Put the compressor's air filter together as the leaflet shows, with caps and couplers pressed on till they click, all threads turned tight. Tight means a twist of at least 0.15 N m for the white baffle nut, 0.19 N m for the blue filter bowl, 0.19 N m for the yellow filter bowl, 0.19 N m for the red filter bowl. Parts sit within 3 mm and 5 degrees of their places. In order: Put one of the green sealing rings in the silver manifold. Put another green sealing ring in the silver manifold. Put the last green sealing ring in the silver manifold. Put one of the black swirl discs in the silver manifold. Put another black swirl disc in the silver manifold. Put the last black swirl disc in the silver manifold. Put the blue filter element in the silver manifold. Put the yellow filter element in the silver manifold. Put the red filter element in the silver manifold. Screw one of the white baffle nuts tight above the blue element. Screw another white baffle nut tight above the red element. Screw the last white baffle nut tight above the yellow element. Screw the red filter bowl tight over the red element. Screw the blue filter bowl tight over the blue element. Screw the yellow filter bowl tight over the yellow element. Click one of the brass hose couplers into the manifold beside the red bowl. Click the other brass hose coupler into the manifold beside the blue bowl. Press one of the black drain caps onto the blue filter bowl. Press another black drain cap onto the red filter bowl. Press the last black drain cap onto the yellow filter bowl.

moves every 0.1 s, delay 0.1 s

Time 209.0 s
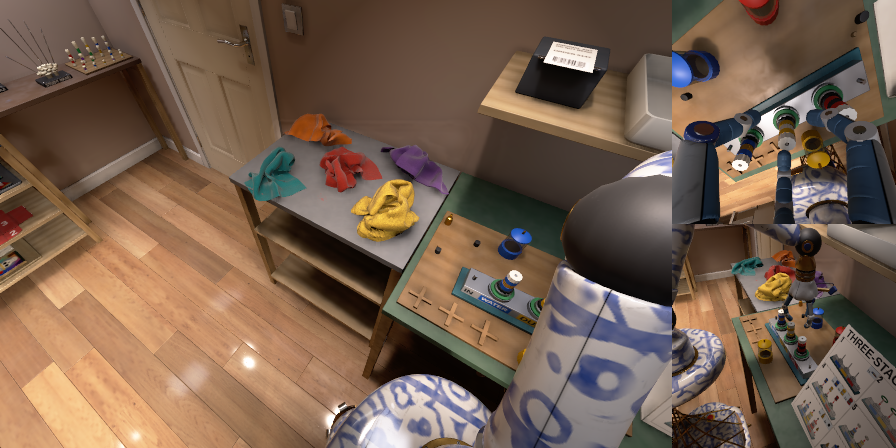C551 R622632319498600499506499400060t500462647i533519647m467519647e556544280

R519503514504449498500
R520505514504449496500
R521505515504449494500
R521505516505449493500
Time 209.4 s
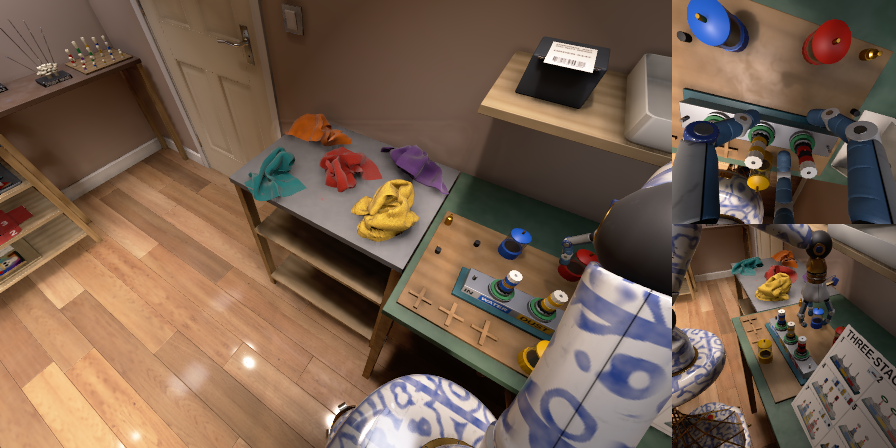C551 R631634325502600503575501434061t500461647i534519647m467519647e565546281

R522506517505449491500
R522506518505449489500
R521506518504449487500
R520505518504451485500
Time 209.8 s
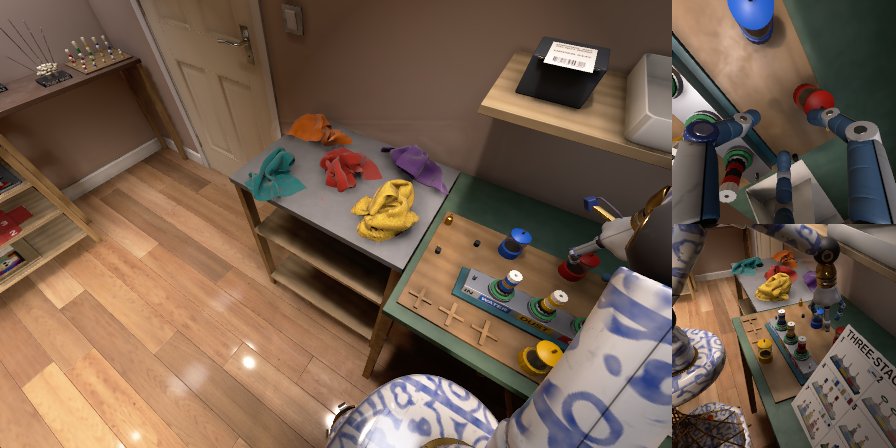C551 R641636333510598515599489506061t500461647i534519647m467519647e572548280

R519504518504455483500
R518503517504461483500
R515502514503474487500
R512500511503486492500e505503501
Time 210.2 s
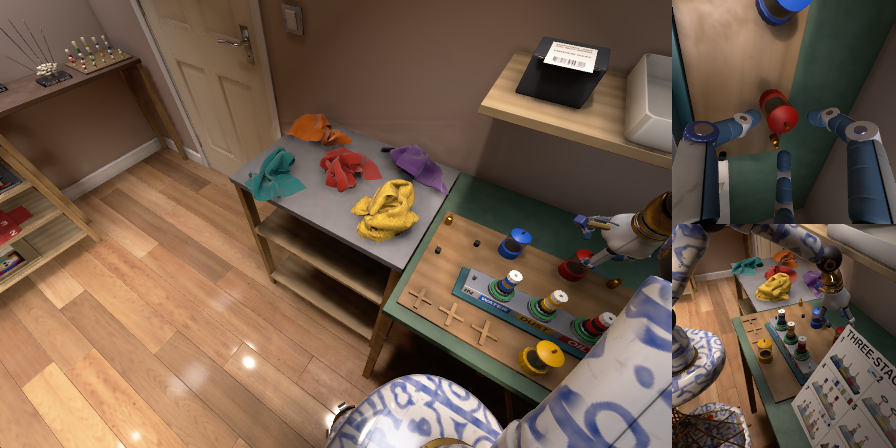C551 R649638342519594528572467561061t500461647i534519647m467519647e578549277

R507499507502494496500
hold
hold
hold
hold
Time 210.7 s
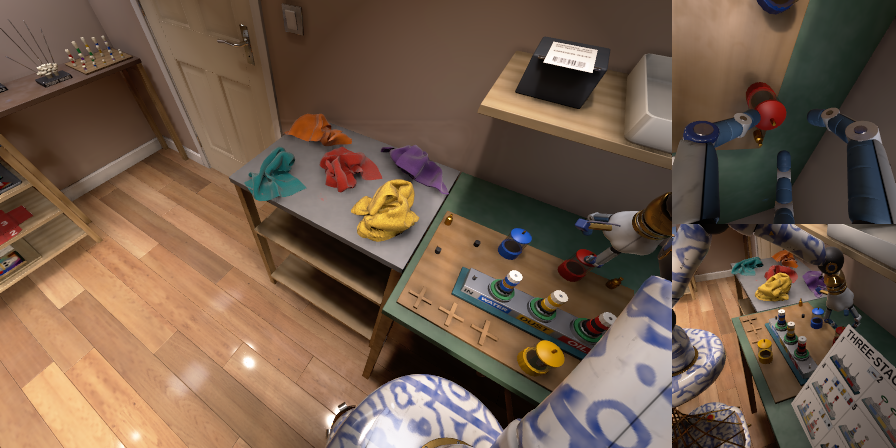C551 R652638344521592532565462566061t500461647i534519647m467519647e580550278

R500503499
R500505499
R500509500499500501500
R500512500498500502500
R500513500497500502500
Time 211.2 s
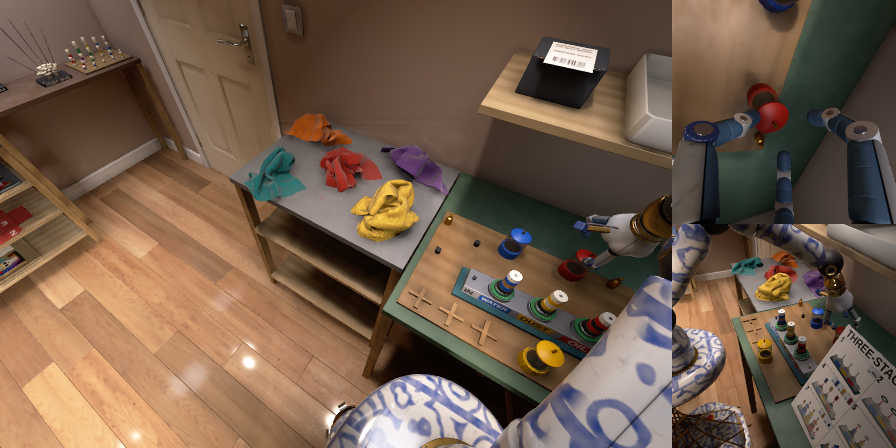C551 R652640344521593532565463566061t500461647i534519647m467519647e581550278

R500513499496500503500
R500513499495500503500
R501514499495500503500
R501514501494500504500
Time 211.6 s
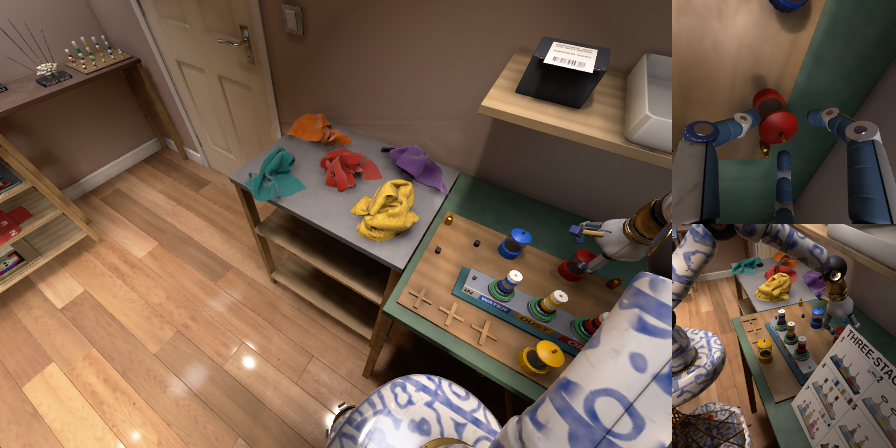C551 R652646344517595526566470568061t500461647i534519647m467519647e583554282

R501514500493500505500
R500514500491500506500
R500513500490500507500
R501512501489500507500
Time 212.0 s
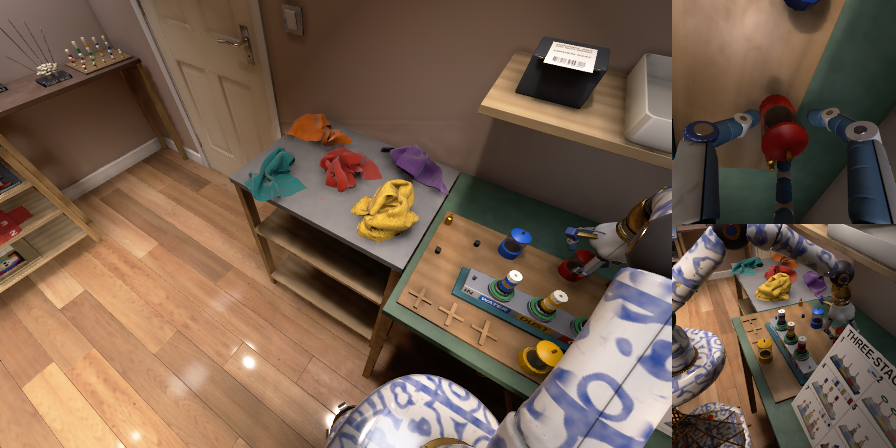C551 R652652344510598515568482571061t500461647i534519647m467519647e587561287

R501510500490500507500
R500507500493500505500
R500504500497500502500
hold
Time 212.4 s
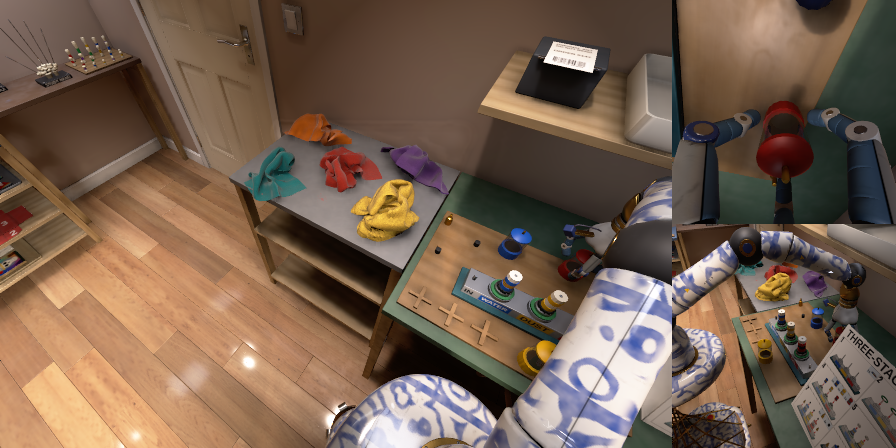C551 R652656343501600501569499572061t500461647i534519647m467519647e592572293

hold
Rt500503500i497499500m503499500
Rt500505500i495498500m505498500
Rt500505500m505497500
Rt500505500i495497500m504497500
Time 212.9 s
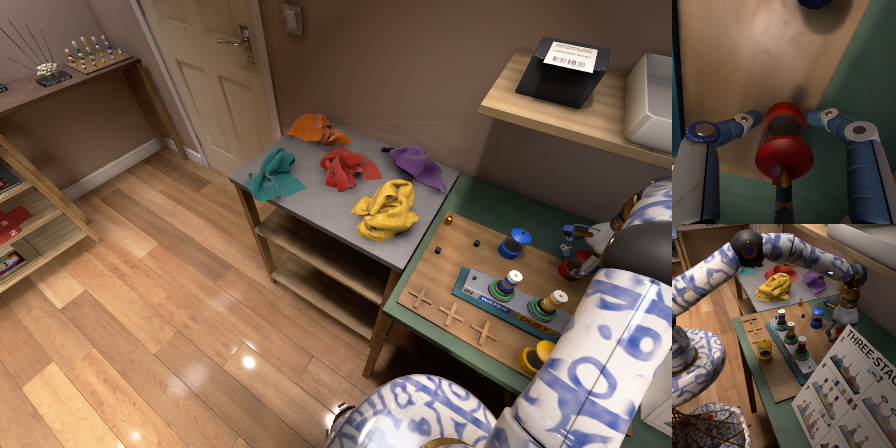C551 R652657343500600500569500572056t500464647i532518647m469518647e592573293

Rt500505500i496497500m504497500
Rt500503499i497498499m503498499
Rt500507498i491495497m509495497
Rt500511496i485492494m515492494
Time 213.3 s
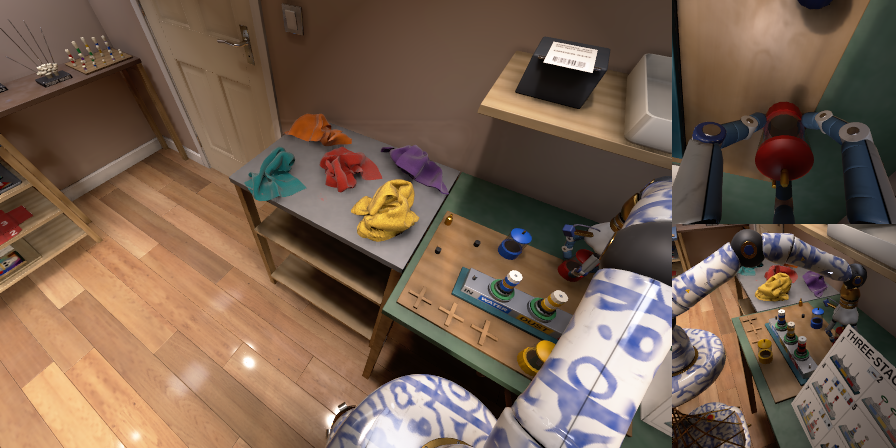C551 R652657343500600500569500572046t500469646i527515647m473515647e592573293

Rt500513495i484491493m517491493
hold
Rt500512496
Rm515490494
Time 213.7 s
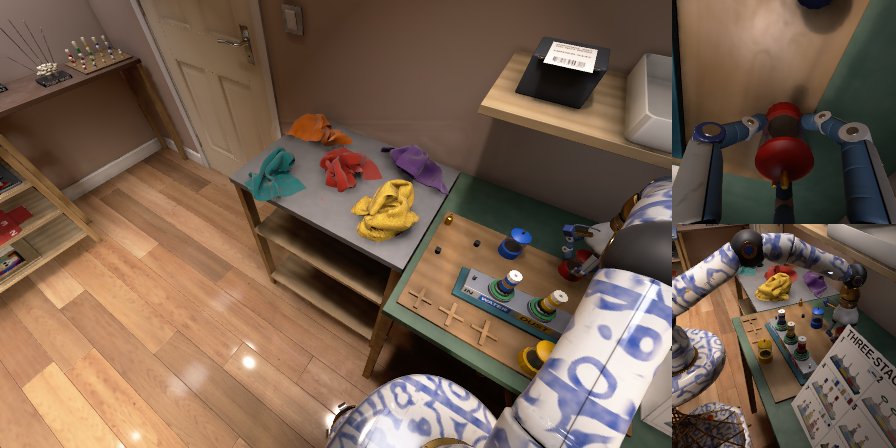C551 R652657343500600500569500572043t500471646i526515646m475515646e592573293

hold
R500499499
R497497494503500498500
R494495488506498497500
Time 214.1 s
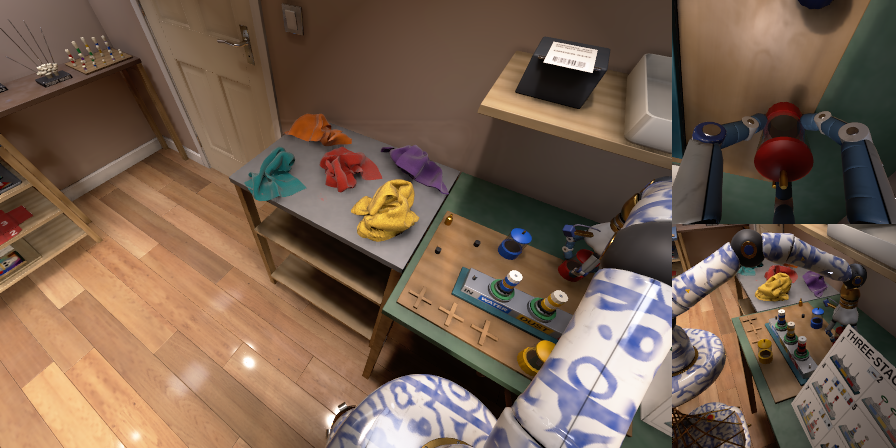C551 R652657343501600501569499572043t500470646i525515646m474515646e592573293

R491489482507491496500
R491484479505482495500
R489478476502469495500
R488473474500459494500
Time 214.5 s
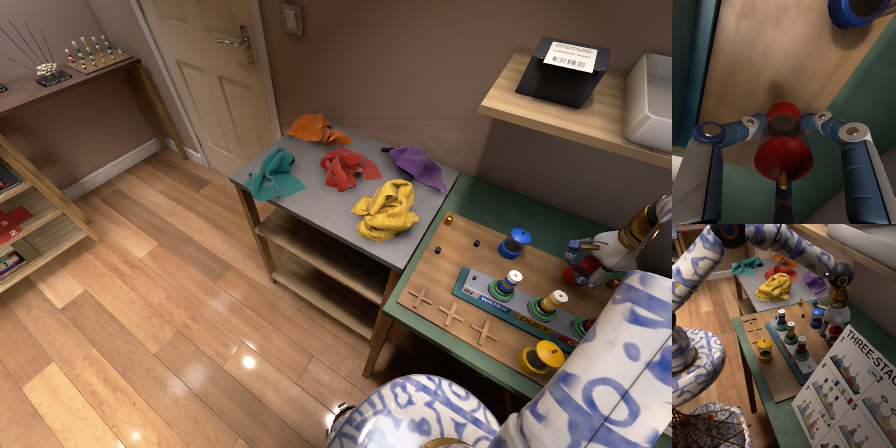C551 R648652335506599511552488584043t500470646i525515646m474515646e587559285

R488468473498454495500
R487465472495452496500
R487465472494452496500
R487465472494452497500
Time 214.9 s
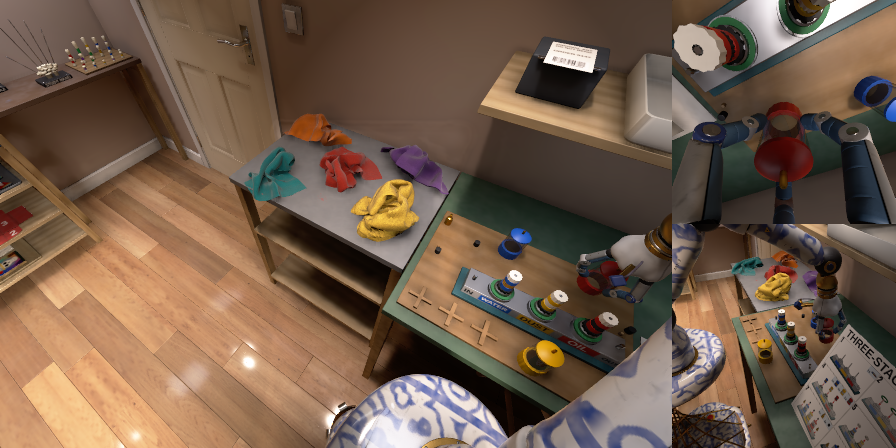C551 R642638323506599511485490598043t500470646i525515646m474515646e582546270

R488469472494452498500
R489475473494453499500
R488484474494457500500
R488491476494463501500
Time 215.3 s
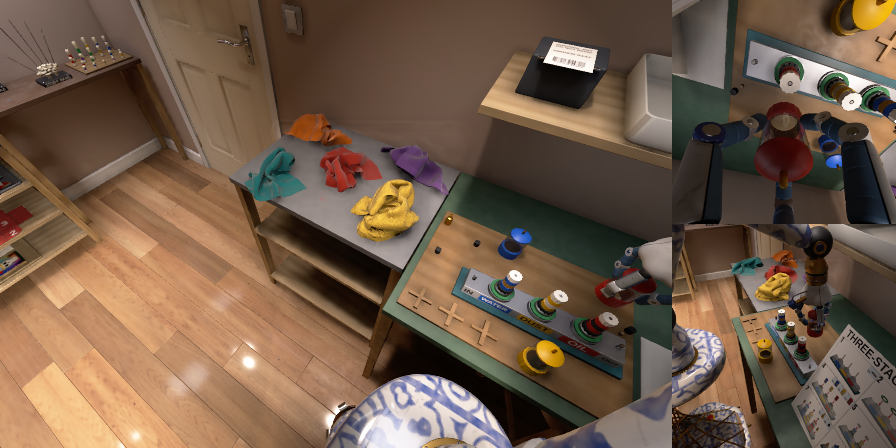C551 R637626311504600506424499565043t500470646i525515646m474515646e576539259

R490498479495475502500
R492502483496488503500
R496502491498496502500
R499501497
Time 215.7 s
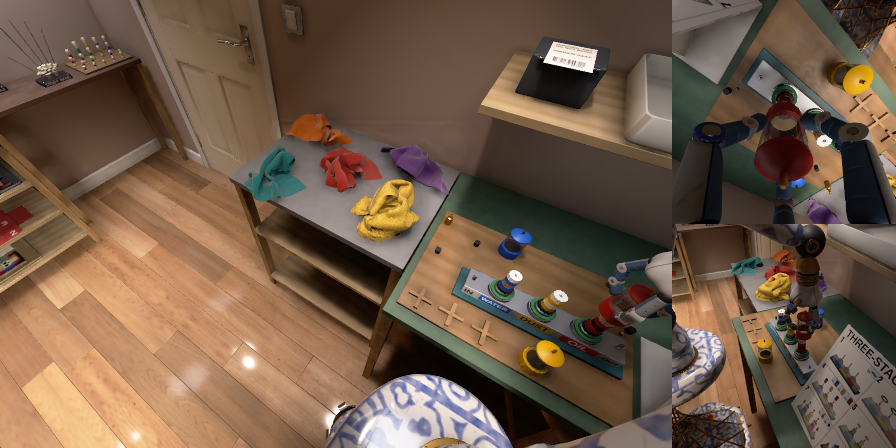C551 R633626302500600500407500538043t500470646i525515646m474515646e573537254

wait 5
Ri486491494
hold
hold
R500504499
